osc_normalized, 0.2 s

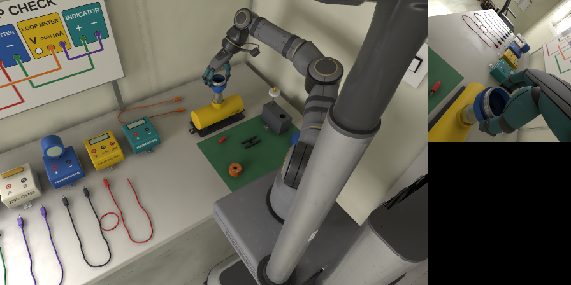R 537 -59 193, 0 -2 -100, 6 100 -2, 52, tips 12 7 105, 18 72 105, 3 72 105. Base. Camera -177 400 882, 54 -34 -77, -52 -85 0

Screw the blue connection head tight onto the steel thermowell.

[-0.001, 0.004, -0.002, 0.007, 0.010, -0.657, 0.07, 0.000, 0.000, 0.000, 0.000, 0.000, 0.000, 0.000, 0.000, 0.000, 0.000, 0.000, 0.000]
